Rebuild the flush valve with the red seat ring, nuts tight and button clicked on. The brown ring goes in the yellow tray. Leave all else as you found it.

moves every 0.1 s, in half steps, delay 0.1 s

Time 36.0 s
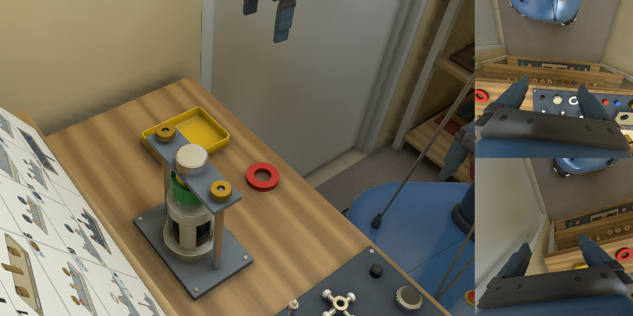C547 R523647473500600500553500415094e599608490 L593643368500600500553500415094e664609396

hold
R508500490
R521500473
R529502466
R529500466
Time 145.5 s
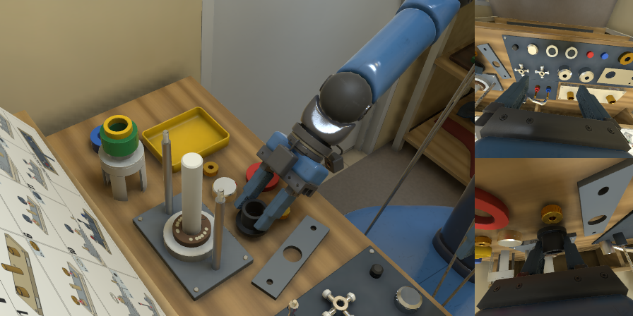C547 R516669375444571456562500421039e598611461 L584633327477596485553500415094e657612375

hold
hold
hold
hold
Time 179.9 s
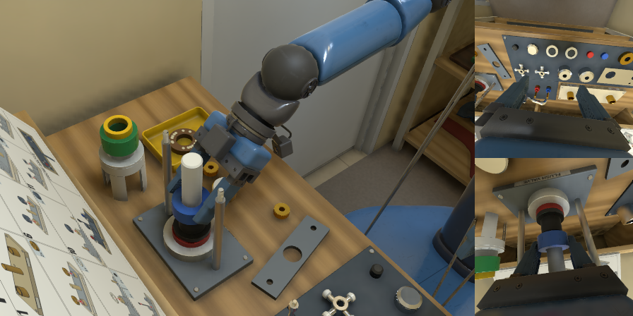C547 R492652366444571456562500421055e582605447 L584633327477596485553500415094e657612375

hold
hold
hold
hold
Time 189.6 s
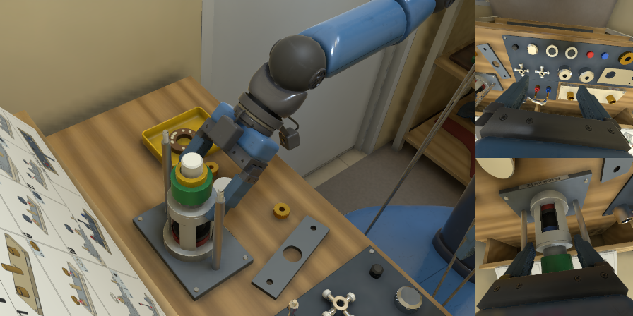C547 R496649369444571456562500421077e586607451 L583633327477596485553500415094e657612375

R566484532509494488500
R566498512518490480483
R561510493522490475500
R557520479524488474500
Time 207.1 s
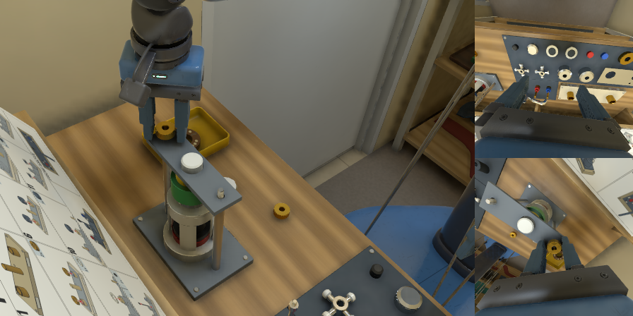C547 R484630380500600500400500495033e548575428 L584633327477596485553500415094e657612375

R500500500500392500500
R500500500500392500500
R501500502500390500500
R501502502500390500500
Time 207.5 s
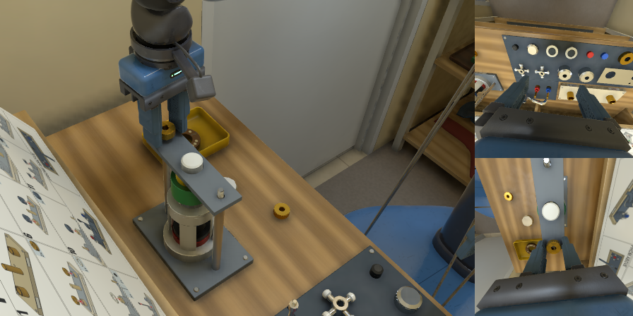C547 R484629380500600500436500423033e548575427 L584633327477596485553500415094e657612375

R500502500500392500500
R500500500500392500500
R500500500500392500500
R500500500500392500500
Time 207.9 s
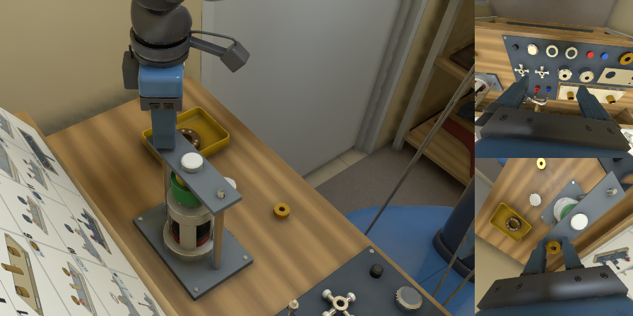C547 R484630380500600500515500401033e548575428 L584633327477596485553500415094e657612375

R500500500500392500500
R501500502500390500500
R501500502500390500500
R500502500500392500500
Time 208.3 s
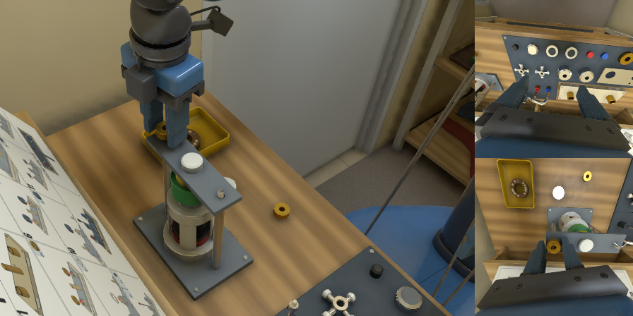C547 R484629380500600500584500445033e548575428 L584633327477596485553500415094e657612375

R500502500500392500500
R500500500500392500500
R500500500501392502500
R500500500500390500500
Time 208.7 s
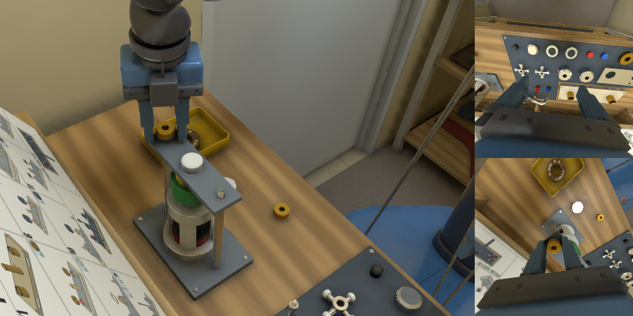C547 R484630380501600500597499525033e548574427 L584633327477596485553500415094e657612375

R503500501500390500500
R501500502498392501500
R500502500500392500500
R500500500500392500500
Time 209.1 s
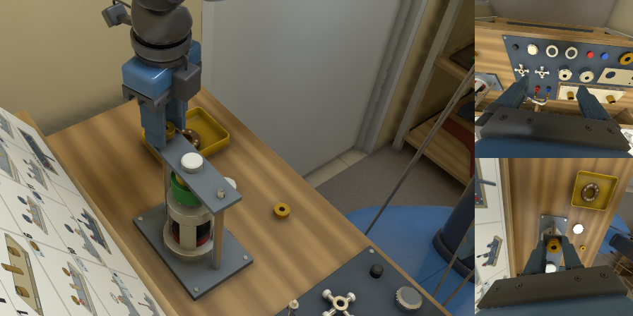C547 R484630380500600500546500589033e548575428 L584633327477596485553500415094e657612375

R500500500500392500500
R500502500500398500500
R500500500500436500500
hold
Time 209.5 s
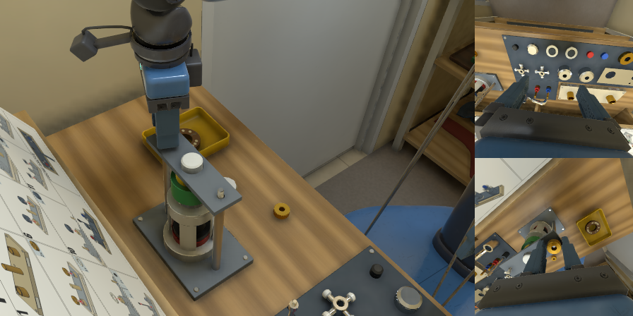C547 R484630380500600500467500594033e548575427 L584633327477596485553500415094e657612375

hold
R500500500500500500481
hold
hold
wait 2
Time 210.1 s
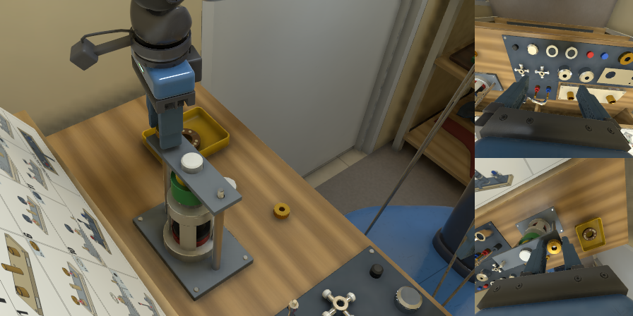C547 R484629380500600500458500591033e548575427 L584633327477596485553500415094e657612375

hold
hold
hold
R503502501500548500500
R503502501500594500500
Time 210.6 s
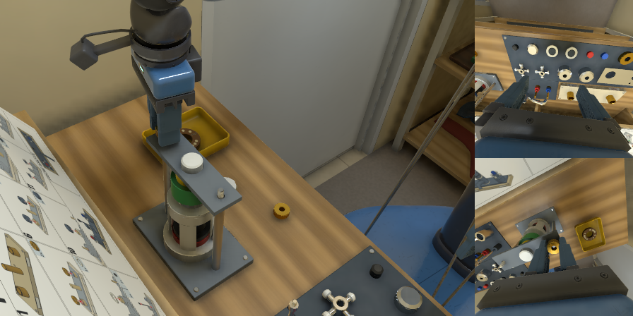C547 R484629380500600500458500591023e548575427 L584633327477596485553500415094e657612375

R502502499500606500500
R502502499500608500500
R502502499500608500500
R502502499500608500500
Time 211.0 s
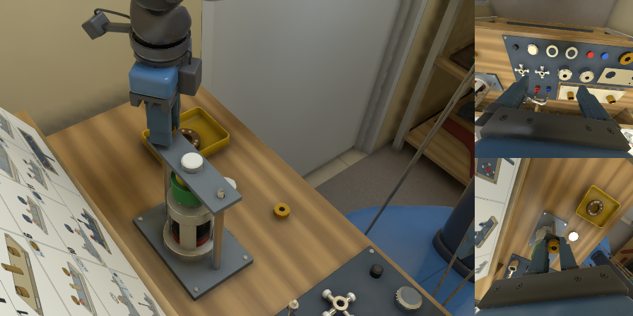C547 R484629380500600500533500594023e548574427 L583633327477596485553500415094e657612375

R502500499500610500500
R502500499500610500500
R502500499500608500500
R502500499500608500500
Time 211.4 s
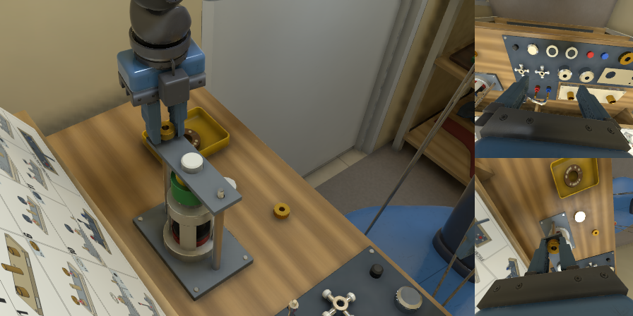C547 R484629380500600500592499538023e548575427 L583633327477596485553500415094e657612375

R501500497500610500500
R501500497500610500500
R501500497501608502500
R499500498501608502500
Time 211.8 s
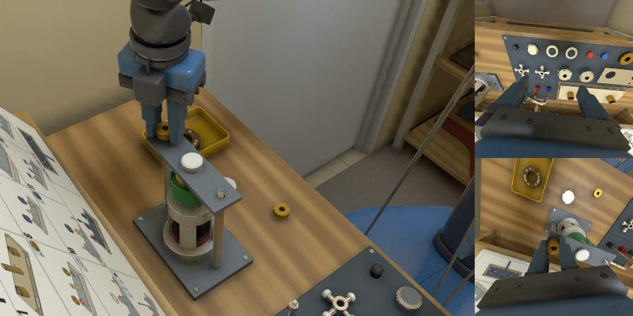C547 R484630380501600500590499457023e548575428 L584633327477596485553500415094e657612375

R499500498500608500500
R499500498500610500500
R499500498500610500500
R499500498500608500500
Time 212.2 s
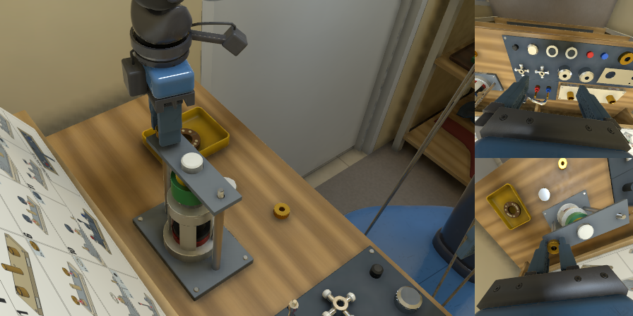C547 R485630380500600500529500404023e548575428 L584633327477596485553500415094e657612375

R499500498500608500500
R500500500500608500500
R500500500500610500500
R500500500500610500500
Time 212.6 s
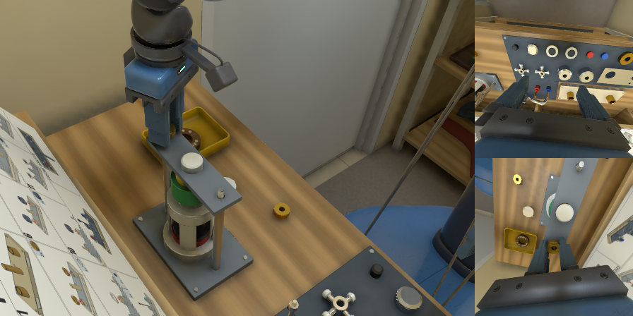C547 R484630380500600499448500414023e548575428 L584633327477596485553500415094e657612375

R500500500500608500500
R500500500500608500500
R500500500500608500500
R500500500500608500500
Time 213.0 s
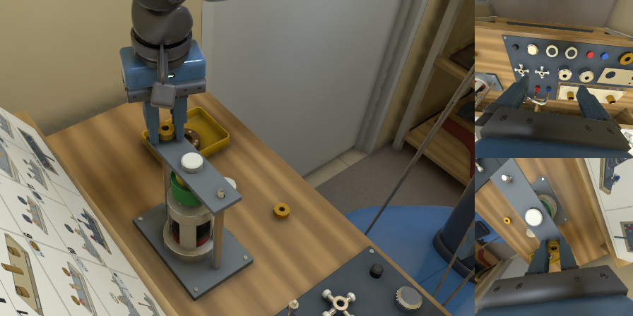C547 R484630380500600500402500481023e549575428 L584633327477596485553500415094e657612375

R500500500500610500500
R500500500500602500510
R501500502500562500500
R501500502500520500500
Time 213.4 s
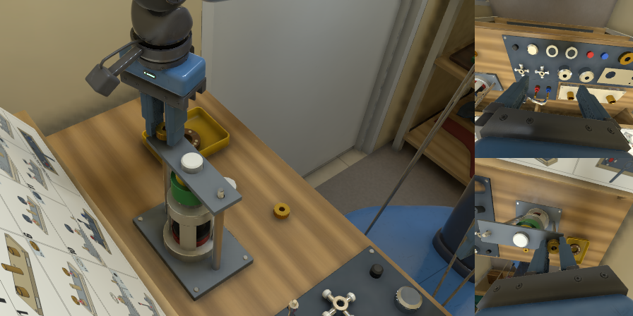C547 R484630380500600500419500559023e548575427 L584633327477596485553500415094e657612375

hold
hold
R500500500500500500500
R500500500500492500500
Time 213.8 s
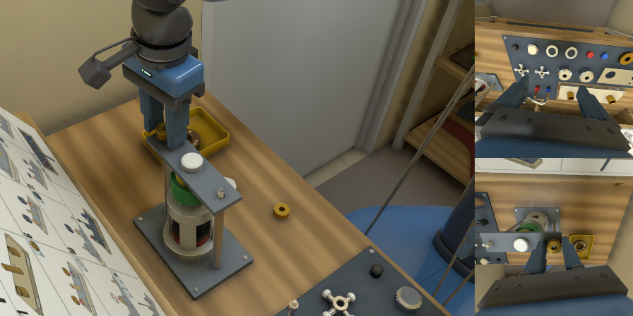C547 R484630380500600500425500566033e548575428 L584633327477596485553500415094e657612375

R500500500500454500500
R502500499500414500500
R502500499500394500500
R500500500500390500500
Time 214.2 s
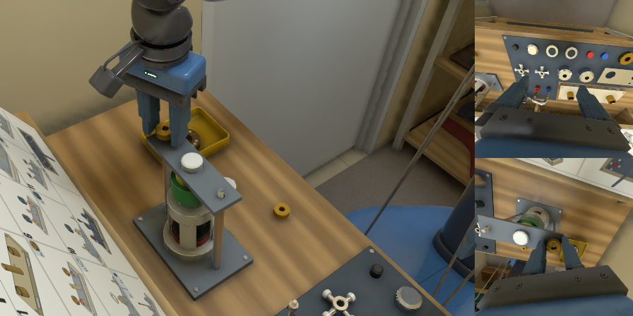C547 R484629380499600500407500537033e549575428 L584633327477596485553500415094e657612375

R501500502500392500500
R501500502500392500500
R500502500500392500500
R500500500500392500500
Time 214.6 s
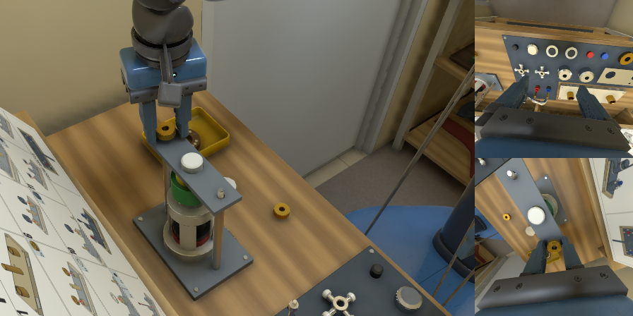C547 R485629380500600500411499455033e549575428 L584633327477596485553500415094e657612375

R500500500500392500500
R500500500500390500500
R500500500500390500500
R500500500500392500500
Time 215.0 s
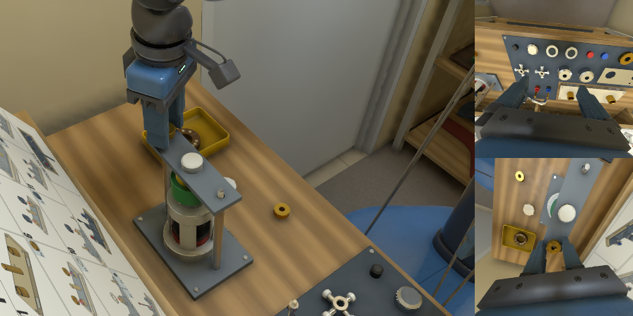C547 R484629380500600499474499404033e548575428 L584633327477596485553500415094e657612375

R500502500500392500500
R501502502500392500500
R501500502501392502500
R500500500501392502500
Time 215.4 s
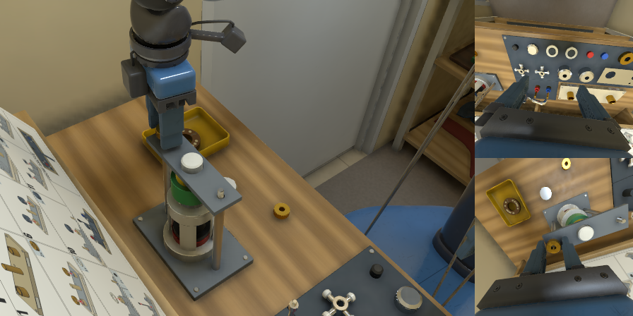C547 R484630380500600499554499416033e548575428 L584633327477596485553500415094e657612375

R502500499500390500500
R500500500500390500500
R500500500500392500500
R500500500500392500500
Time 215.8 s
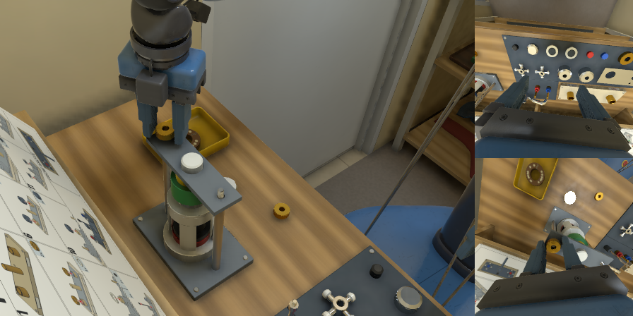C547 R484630380500600500599500484033e548575428 L584633327477596485553500415094e657612375

R501502502500392500500
R501502502500392500500
R500500500500390500500
R500500500501390502500
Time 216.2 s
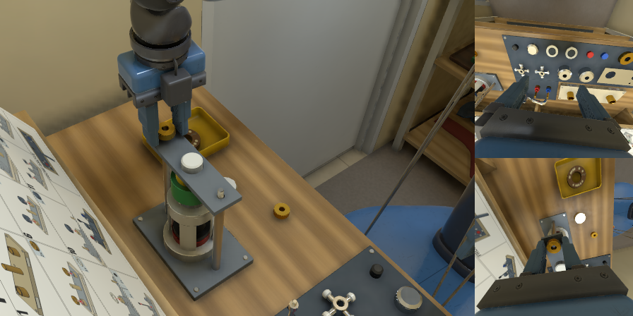C547 R484630380500600500578500562033e548575428 L584633327477596485553500415094e657612375

R500500500501392502500
R500500500500392500500
R500500500500392500500
R501502502500400500500
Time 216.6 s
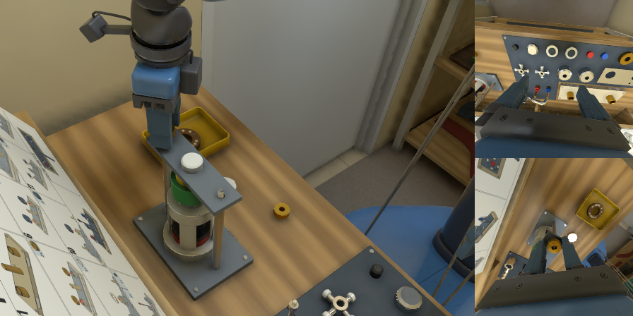C547 R484629380500600500506500600033e548575427 L584633327477596485553500415094e657612375

R501502502500438500500
R500500500500478500500
hold
R500500500500500500481
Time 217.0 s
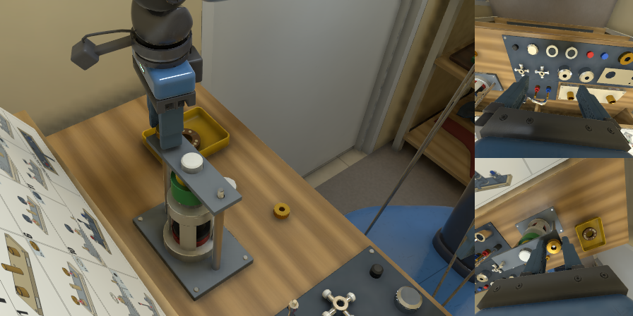C547 R484630380500600500458500591033e548575427 L584633327477596485553500415094e657612375

hold
hold
hold
hold
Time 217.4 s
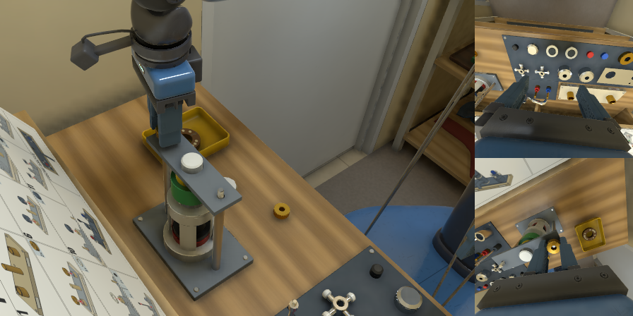C547 R484630380500600500458500591025e548575427 L584633327477596485553500415094e657612375

hold
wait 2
R502500499500548500500
R502500499500594500500
R502500499500606500500
